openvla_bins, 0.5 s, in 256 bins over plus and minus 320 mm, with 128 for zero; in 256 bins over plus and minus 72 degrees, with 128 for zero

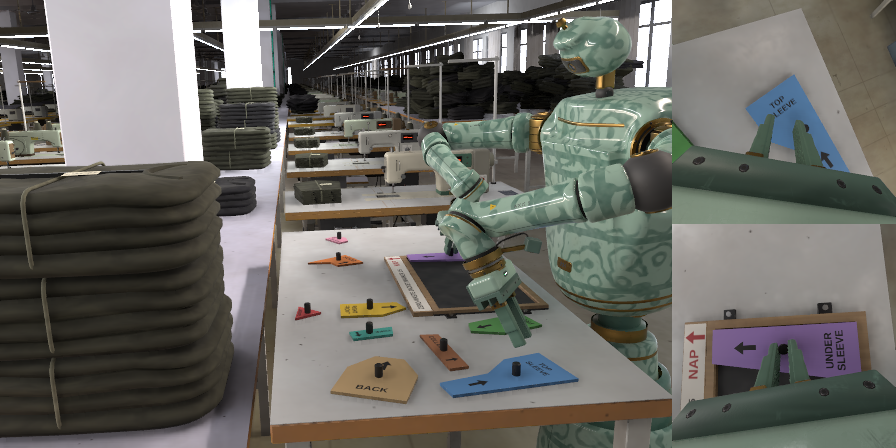R 310 66 1682, -9 75 66, 97 -8 22, 13. L 312 189 1060, 43 90 -3, -51 21 -84, 27. Base. Camera 491, -3 -97 -23

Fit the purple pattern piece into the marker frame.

128 131 129 128 128 128 1 128 128 128 128 128 128 63 128 128 128
